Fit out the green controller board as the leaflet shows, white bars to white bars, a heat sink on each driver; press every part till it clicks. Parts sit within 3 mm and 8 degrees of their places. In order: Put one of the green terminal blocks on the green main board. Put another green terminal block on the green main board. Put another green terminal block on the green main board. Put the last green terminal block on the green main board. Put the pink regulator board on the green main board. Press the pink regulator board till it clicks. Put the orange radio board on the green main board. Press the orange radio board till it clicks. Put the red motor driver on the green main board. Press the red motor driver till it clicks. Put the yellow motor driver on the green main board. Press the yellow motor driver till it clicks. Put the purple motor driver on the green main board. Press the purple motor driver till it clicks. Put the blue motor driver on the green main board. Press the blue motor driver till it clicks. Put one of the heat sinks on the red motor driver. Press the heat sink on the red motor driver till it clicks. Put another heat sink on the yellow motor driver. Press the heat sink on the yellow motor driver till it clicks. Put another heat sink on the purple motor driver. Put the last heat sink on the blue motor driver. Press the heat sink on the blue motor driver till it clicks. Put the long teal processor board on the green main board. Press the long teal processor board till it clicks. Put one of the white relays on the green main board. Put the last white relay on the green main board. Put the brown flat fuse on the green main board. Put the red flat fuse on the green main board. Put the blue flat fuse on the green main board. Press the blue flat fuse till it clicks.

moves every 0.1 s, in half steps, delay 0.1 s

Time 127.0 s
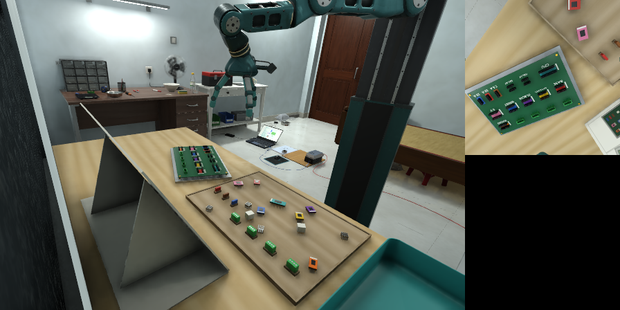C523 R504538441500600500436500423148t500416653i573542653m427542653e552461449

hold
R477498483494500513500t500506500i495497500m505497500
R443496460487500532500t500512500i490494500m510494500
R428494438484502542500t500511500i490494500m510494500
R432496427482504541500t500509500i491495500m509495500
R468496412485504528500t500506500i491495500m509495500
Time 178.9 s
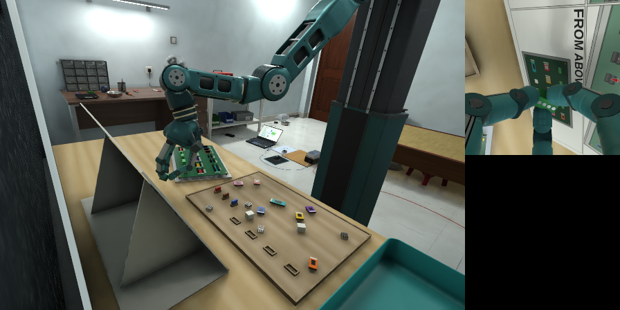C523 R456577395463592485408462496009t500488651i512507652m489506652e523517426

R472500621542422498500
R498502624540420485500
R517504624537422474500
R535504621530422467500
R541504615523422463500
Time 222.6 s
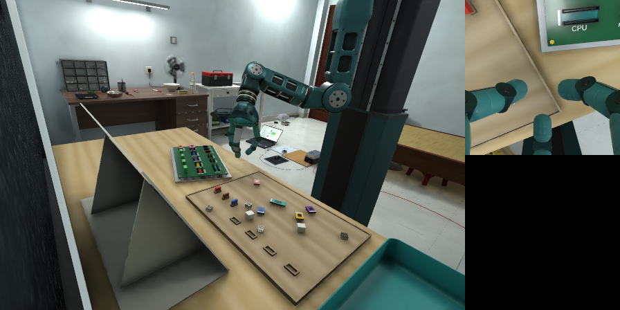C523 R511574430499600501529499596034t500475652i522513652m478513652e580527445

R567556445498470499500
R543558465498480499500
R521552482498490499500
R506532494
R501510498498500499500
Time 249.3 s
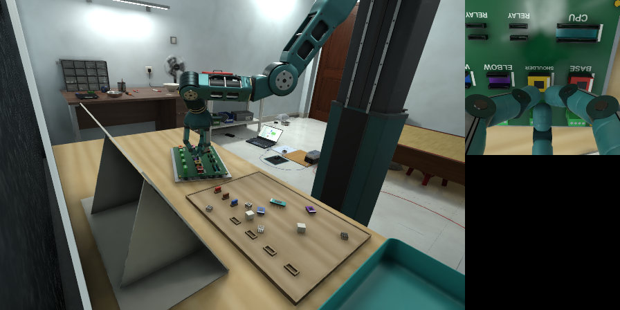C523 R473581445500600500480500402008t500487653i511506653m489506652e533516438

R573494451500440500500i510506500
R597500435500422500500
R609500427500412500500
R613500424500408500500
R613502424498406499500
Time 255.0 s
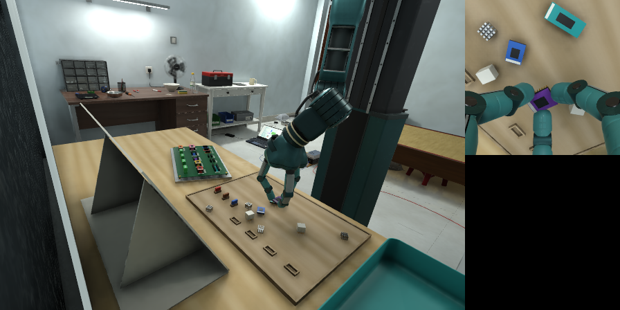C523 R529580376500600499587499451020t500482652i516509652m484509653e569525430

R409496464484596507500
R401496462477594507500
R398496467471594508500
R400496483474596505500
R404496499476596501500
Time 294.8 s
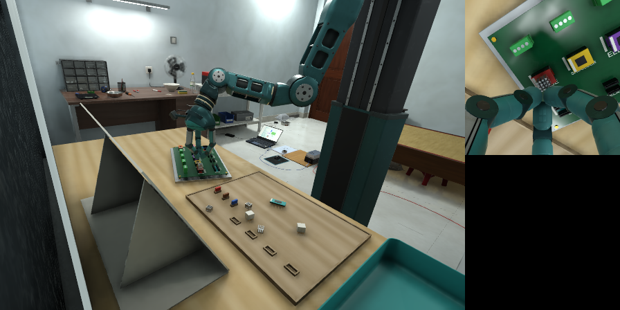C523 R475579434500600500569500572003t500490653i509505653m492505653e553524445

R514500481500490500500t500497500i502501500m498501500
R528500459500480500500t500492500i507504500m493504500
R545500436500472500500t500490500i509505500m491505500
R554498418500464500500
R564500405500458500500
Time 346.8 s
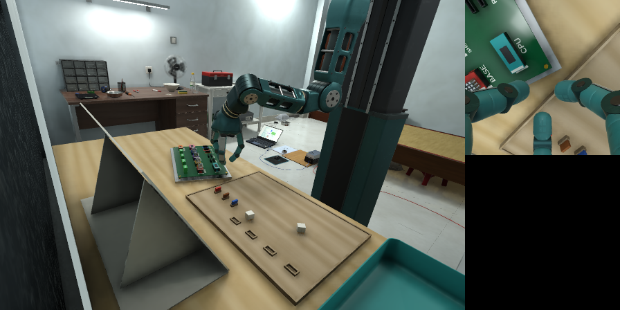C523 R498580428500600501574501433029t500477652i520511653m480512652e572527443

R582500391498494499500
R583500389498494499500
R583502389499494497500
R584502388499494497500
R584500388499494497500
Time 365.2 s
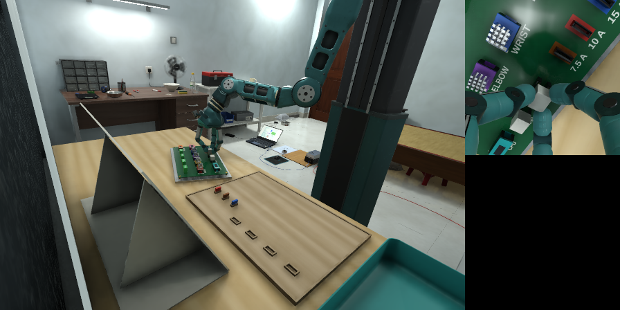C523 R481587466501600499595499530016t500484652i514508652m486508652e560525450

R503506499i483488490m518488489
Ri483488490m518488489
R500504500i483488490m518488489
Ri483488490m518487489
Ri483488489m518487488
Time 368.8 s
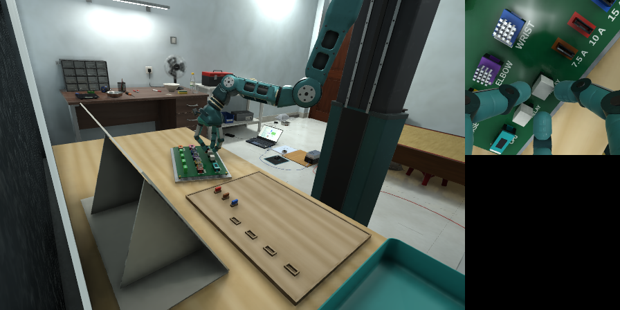C523 R482583465501600499594499534025t500479652i518511652m482511652e560526450

R530480384500432500500t500503501
R534494373499424502500t500505498i492495496m508495496
R535500369499422502500t500501500i499500500m501500500
R535502369499422502500
R532500369498422499500t500499501
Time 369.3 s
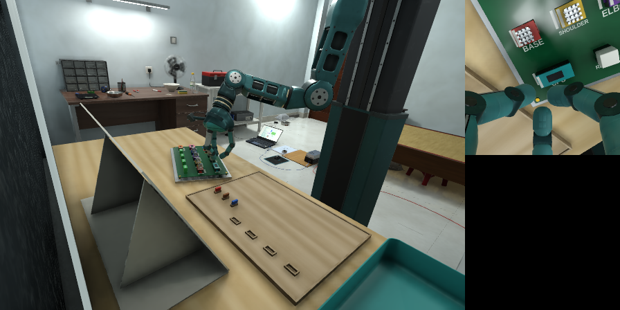C523 R490580433500600501555499584015t500483652i513508651m487508651e566527446

R534502370498422499500
R531510375498426499500
R528522388498434499500
R520534423497454498500
R512542458497474498500
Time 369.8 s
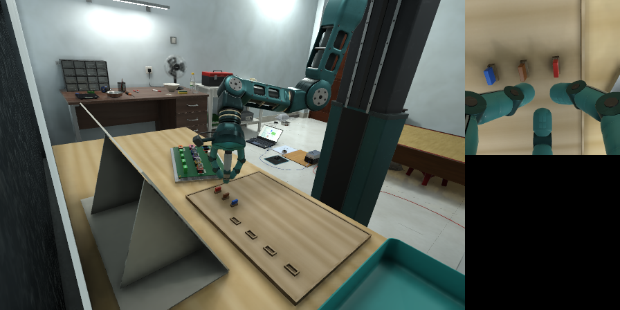C523 R499583402500600501493499600018t500482652i515509652m485509652e561526440

R503528483
R500510496497496501500
hold
R500500500500500500500
hold
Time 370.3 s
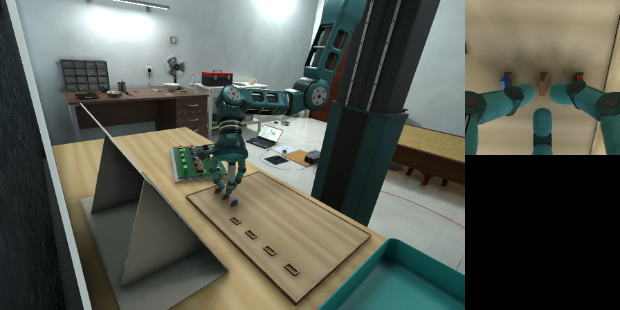C523 R499588398500600500485500599018t500482652i515509652m485509652e559525439

hold
R500506500
R500512500500502500500
R500516500
R500518500
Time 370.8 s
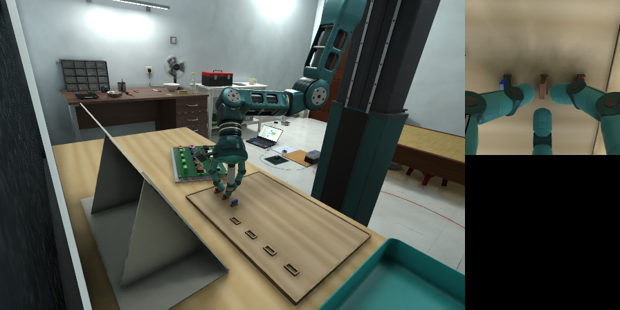C523 R499589398500600500486500599018t500482652i515509652m485509652e559525439

R500516500
R500510500
R500506500
hold
hold
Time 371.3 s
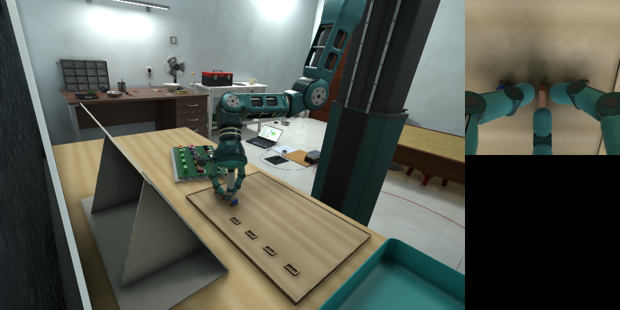C523 R499592398500600500486500599018t500482652i515509652m485509652e558525439

hold
Rt500505500i496498500m504498500
hold
Rt500505500i496498500m504498500
Rt500505500i496498500m504498500
Rt500505500i496498500m504498500
Rt500501500i499500500m501500500
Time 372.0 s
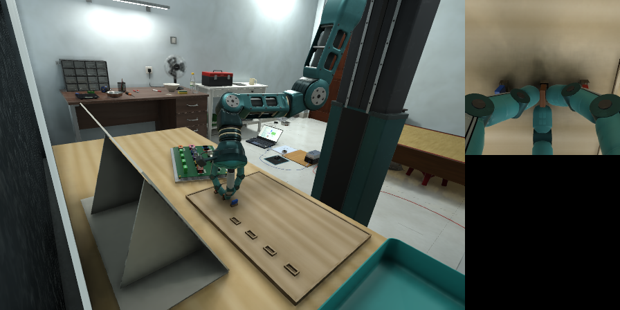C523 R499592398500600500486500599008t500488653i511506652m489506653e558525439

Rt500505496i492496495m508496495
Rt500511493i485491490m515491490
Rt500516491i480489486m520489486
Rt500514492m518490488
hold
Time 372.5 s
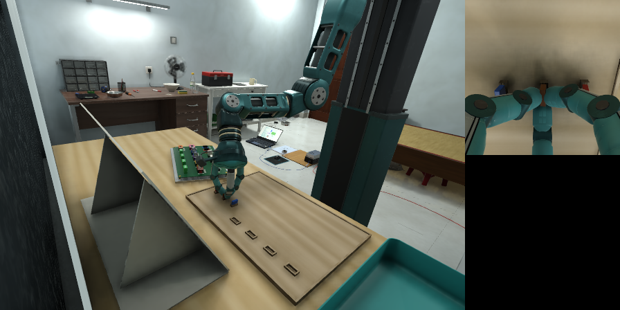C523 R499592398500600500486500599003t500491651i509505652m492505651e558525439

hold
R499492497
R500482500
R499464502
R497450512500502500500
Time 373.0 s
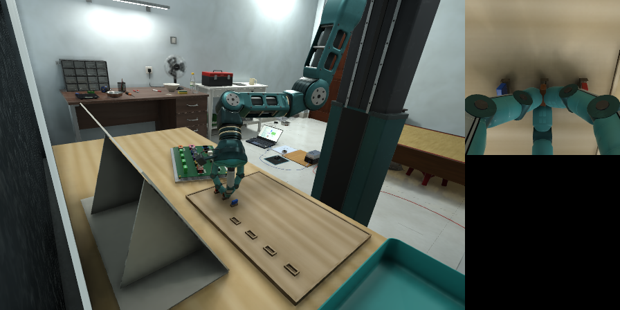C523 R499591398500600500486500599002t500491651i509505651m492505651e558525439

R489446545500506500500
R480454582500512500500
R473472611500516500500
R469490625501516498500
R466498630501516498500
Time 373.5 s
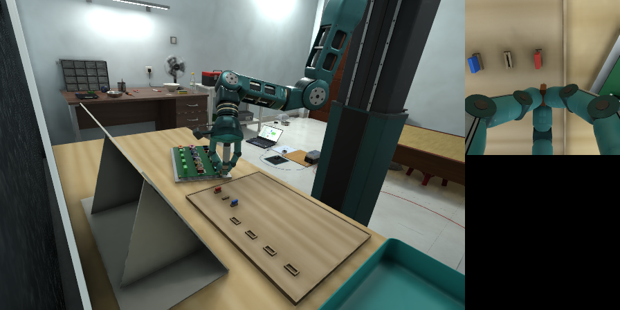C523 R495579413499600499493501600002t500491651i509505651m492505651e560526442

R465500629501518498500
R466502630503518499500
R466502630503518499500
R466500630503518499500
R467502628502518501500
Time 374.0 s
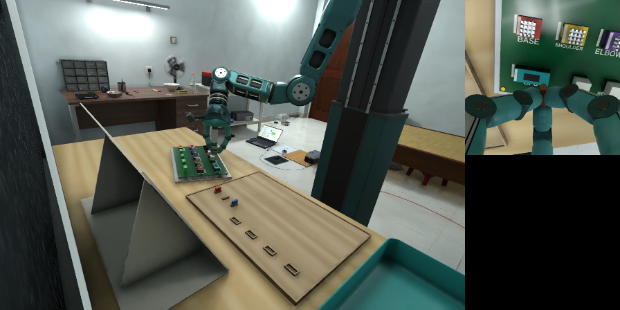C523 R487579447500600499509501600002t500491651i509505651m492505651e553524450

R469508622502516501500
R471516607503514499500
R482532567503510499500
R494542529
R500530507
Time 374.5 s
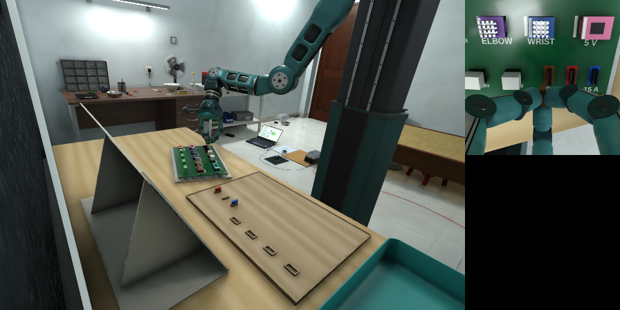C523 R479582476500600500523500597002t500491651i509505651m492505651e541518463

hold
hold
hold
R499504502493500500500
R499508502487502499500
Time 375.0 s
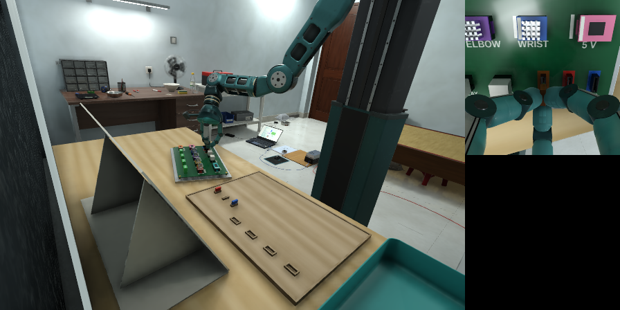C523 R479586477500600500523500597002t500491651i509505651m492505651e541518463

R499508502
R499506502
R500506500
R501506498
hold
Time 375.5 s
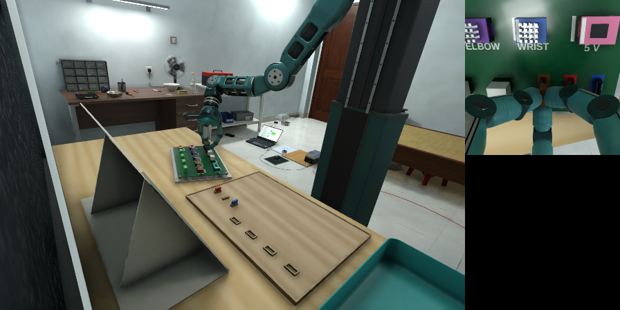C523 R479588477501600494524505597002t500491651i509505651m492505651e539516466

hold
hold
Rt500519488i476485481m523487483
R501500498t500520488i475484480m524486482
R501504498t500520487i475484479
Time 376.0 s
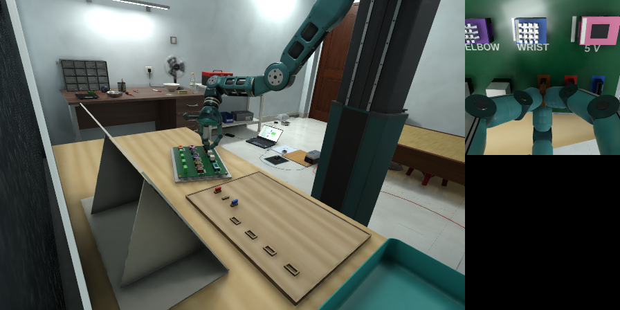C523 R479588477500600495524505597002t500491651i509505651m492505651e539516466

R500508500i475484479
R500512500i475484479
R500514500i475484480
R501518498i475484480m524486482
R501522498i475484480
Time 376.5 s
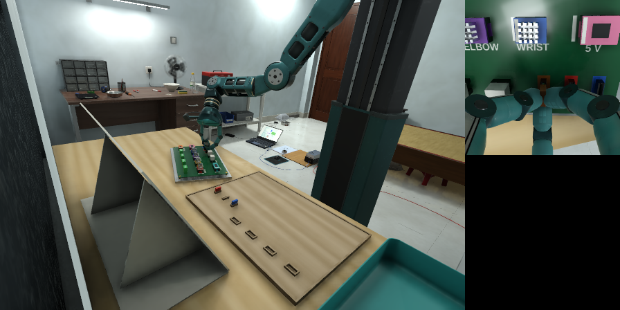C523 R479589477500600494524505597001t500492651i508505651m492504651e538516466

R498522499i475484480
Ri475484480
R500508500m525486480
R500504500
R498502499
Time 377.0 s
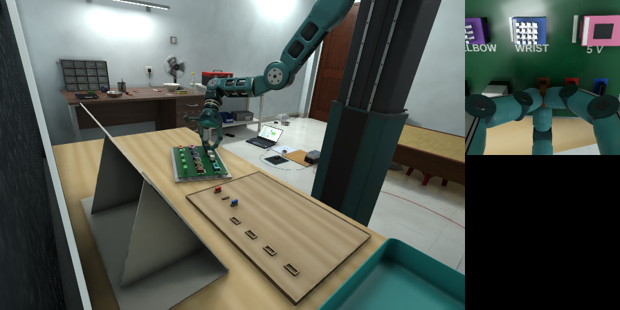C523 R479590477500600494524505597001t500492651i508505651m492504651e538516466

hold
hold
Rt500515491i480488486m519489486
Rt500505497i493496496m507496496
Rt500499500i501500500m499500500
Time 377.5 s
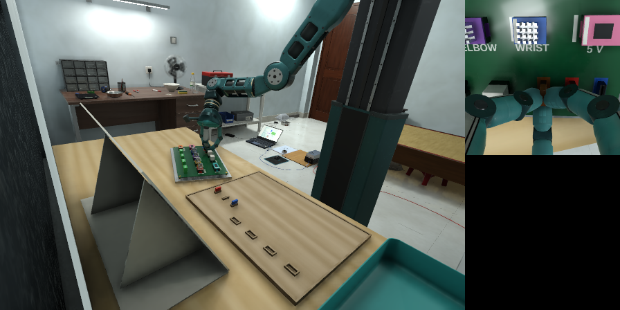C523 R479590477500600494524505597001t500491651i508505651m492504651e538516466

Rt500499500
R500504500t500499500i501501500m499501500
Rt500498500i501501500m499501500
Rt500497500i502501500m498501500
hold
Rt500499500
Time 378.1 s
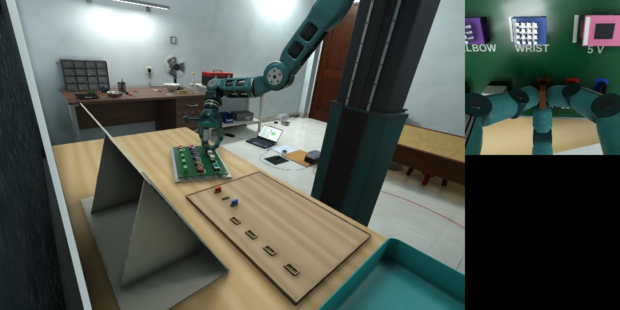C523 R479591477501600494524505597008t500487651i511506651m490506651e538516466

Rt500499500i502501500m498501500
Rt500498501i502501501m497502501
Rt500497501i502501501
hold
hold
R501474498
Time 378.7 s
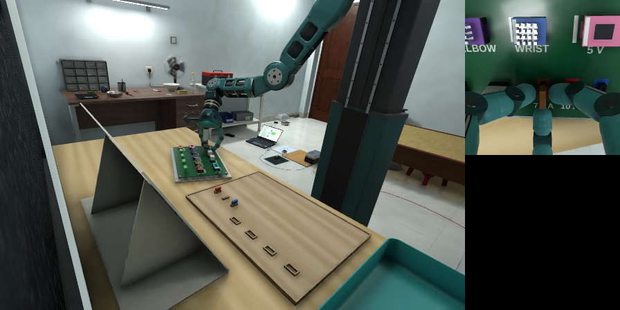C523 R479591477501600494524505597016t500483652i514508652m486508652e538516466

R502450489500498500500
R508448453502492501500
R517460412503486499500
R526478379504482500500
R527494366506478501500
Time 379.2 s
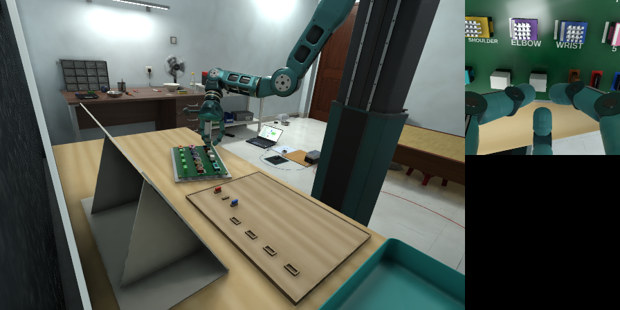C523 R481580465500600496517504598016t500483652i514508652m486508652e544520460

R527502362504478500500
R526500363503478499500
R526500363500478500500
R525502365499478502500
R525510372498480499500
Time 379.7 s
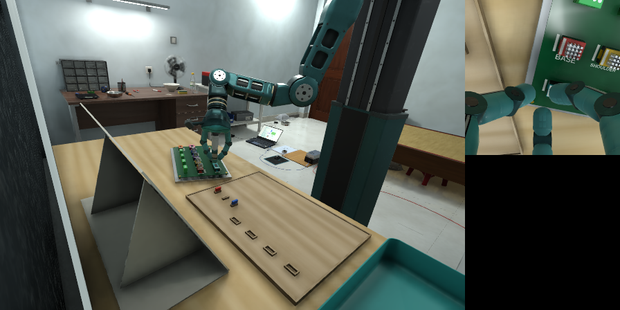C523 R489580428500600501497499600016t500483652i514508652m486508652e554524446

R523522384498482499500
R516534418497486501500
R507542455497492501500
R502530482
hold
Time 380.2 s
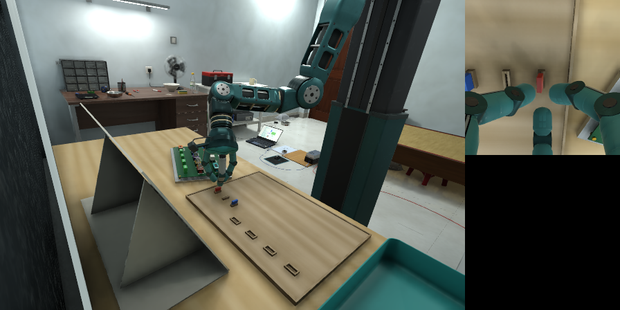C523 R493587406500600501485499599016t500483652i514508652m486508652e554524440

hold
hold
R501504498
R501510498500502500500
R501516498
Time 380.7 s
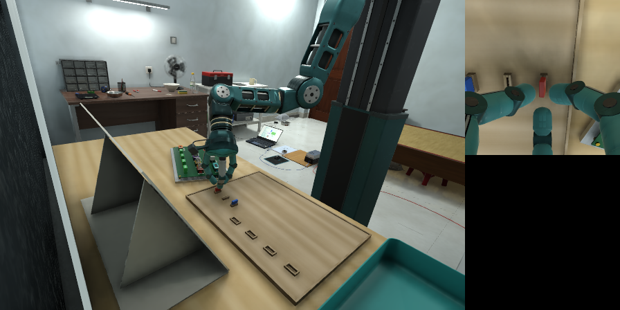C523 R493588406500600500485500599016t500483652i514508652m486508652e554524440

R500518500
R500516500
R500512500
R500506500
hold
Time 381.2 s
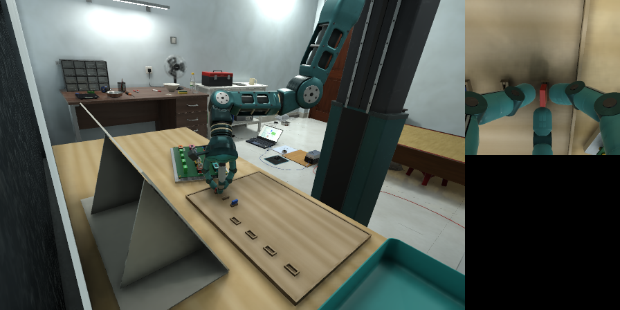C523 R493592406500600500486500599016t500483652i514508652m486508652e554524440

hold
Rt500502500i498499500m502499500
Rt500504500i496498500m504498500
Rt500504500
Rt500504500i496498500m504498500
Rt500504500i496498500m504498500
Rt500504500i498499500m499500500
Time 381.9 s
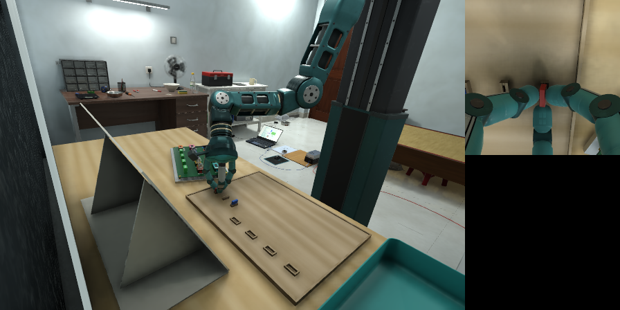C523 R493592406500600500486500599008t500488652i511506652m489506652e554524440

Rt500503498i495497497m505497497
Rt500508495i488493492m513493492
Rt500513492i482490488m518490488
Rt500510495i486492492m514492492
hold
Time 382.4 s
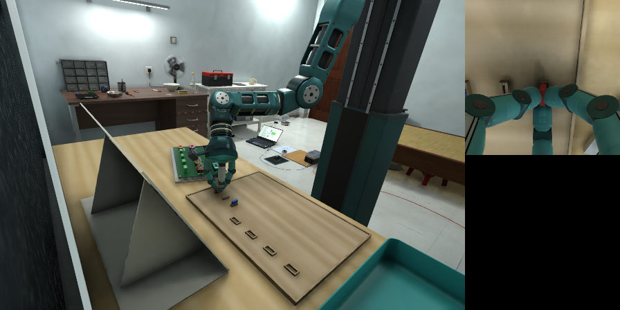C523 R493592406500600500486500599003t500490651i509505652m491505651e554524440

Ri486492491
Rt500510495
Rt500510494i485492490m514492491
Rt500511494
Ri485491490m515492491
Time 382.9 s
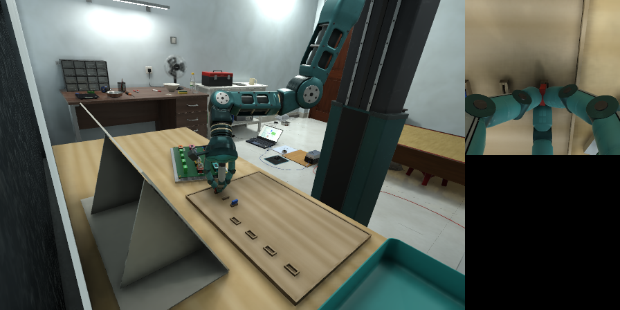C523 R493592406500600500486500599003t500490652i509505652m492505652e554524440

R500492500
R500484500i484491489m515491490
R499466502t500512494
R498452511500502500500t500512493i483490488m516491489
R491446544500506500500
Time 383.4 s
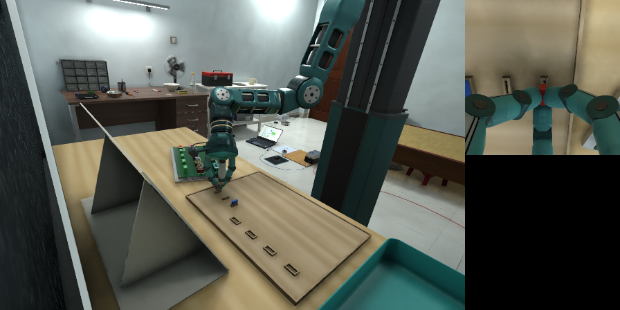C523 R493589406500600500486500599003t500490651i508505652m492505651e554524440

R484452579500512500500t500514492i482489487m518490488
R477470608500516500500
R476488622501516498500
R473498627501518498500
R471500626503518499500
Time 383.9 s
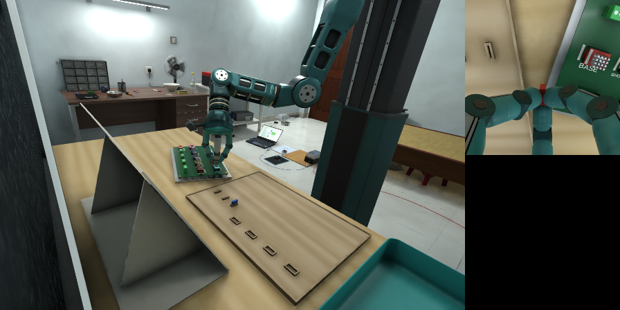C523 R489579428500600499496501600002t500490651i508505652m492505651e554524445

R473502627503518499500
R472500629502518501500
R473500630502518501500
R474502625501518498500
R476508617501516498500
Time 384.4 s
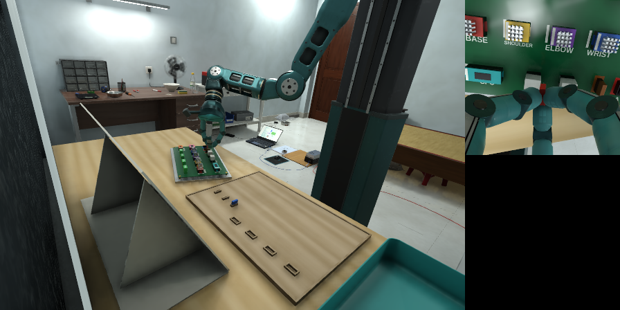C523 R481579462499600499513501599002t500490651i508505652m492505651e546521456

R479516602502514501500
R486530564502508501500
R495540527503504499500
R499528506
R500510500
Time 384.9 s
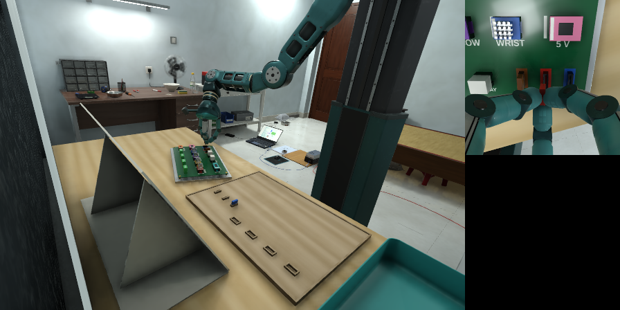C523 R477585483500600499523501597002t500490651i508505652m492505651e537515468

hold
hold
R499504502493500500500
R500506504487500499500
R500506504489500498500
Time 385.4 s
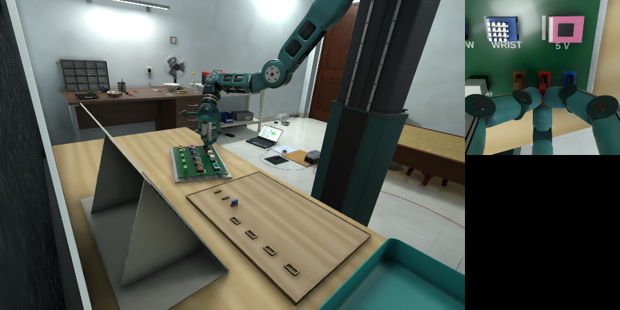C523 R477587483500600498523502597002t500490651i508505652m492505651e536514468

R499506502
R500508500
hold
R501504498i482489487m514492491
hold
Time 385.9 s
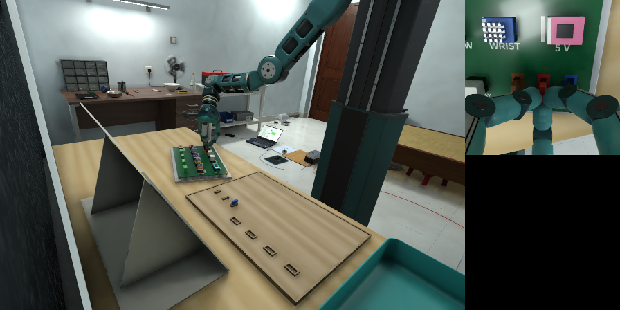C523 R477588484501600494523506597001t500490651i508505651m494504650e534512471

hold
R500496500
R501490498
R501490498
Ri482488487
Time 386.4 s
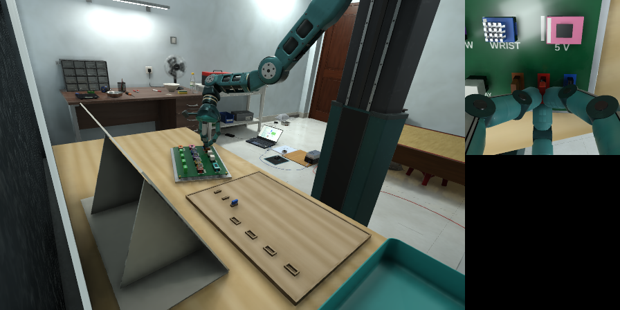C523 R477587484501600494523506597001t500490651i508505651m494504650e534512471

Ri482488487
Ri482488487m513492491
Ri482488487
R500500500503500499500i482488487
R502502501504500500500i482488487
R502504501i482487487
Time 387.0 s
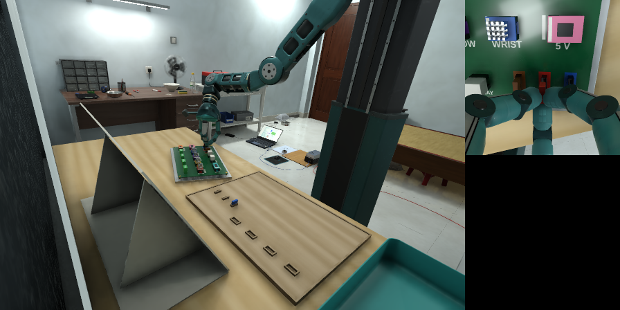C523 R477587484501600494523505597001t500490651i508505651m494504650e534512470

R502506501i482487487
R500506500i482487487m513492492
R500506500t501514492i482487487
Rt501514492i483487487
Rt501514492i483487487
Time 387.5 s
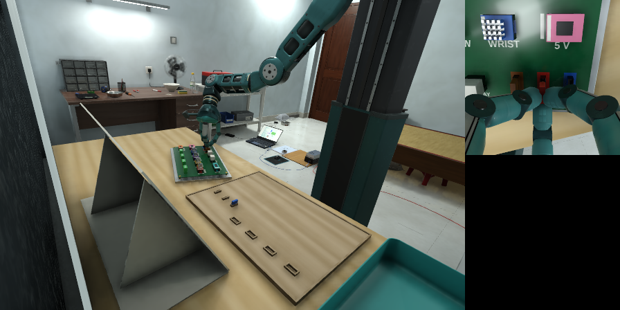C523 R477588484501600496523504597001t500490651i508505651m494504651e535513470

Rt501514492i483487487
Rt501514492i483486487
Rt501517490i480485484m516491489
R500500500t501520487i476483479m520488485
Rt501521486i475482478m521488484
R500502500t501521486i475482478
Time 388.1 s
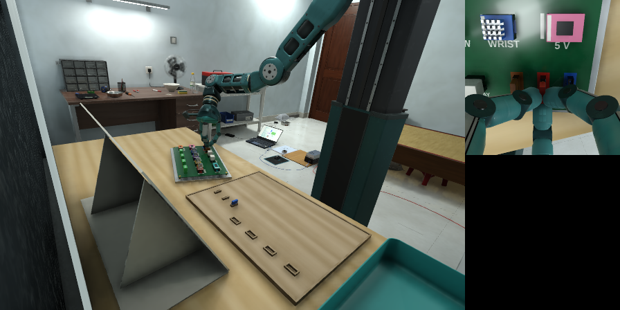C523 R477588484501600495523504597000t500491651i508505651m494503650e535513470

R500506500t501521487i475482479
R500510500t501520487i475482478m520488485
R500514500t501520487i475482478
R500518500t501520487i475482478
R500520500t501520487i476482479
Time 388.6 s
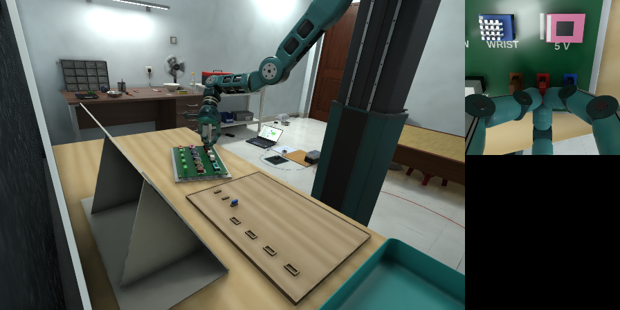C523 R477589484501600495523504597000t500491651i508504651m494503650e534512471

R498518499t501520487i476482479
Rt501520487i476482479
R498506499t501520487i476482479
R498502499t501520487i476482479m520488485
R498500499t501520487i476481478
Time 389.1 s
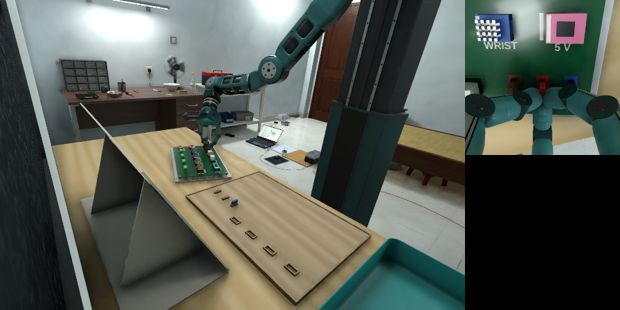C523 R477590484501600495523504597000t500491650i508504651m494503650e534512471

Rt501520487i476481478
Rt501520487i476481478
Rt501520487i476481478
Rt501516491i481486485m515491490
Rt500506497i493494496m505497497
Rt500499500i501500500m499500500
Rt500499500
Rt500499499i501501499m499501499
Rt500498499i501501499m499501499
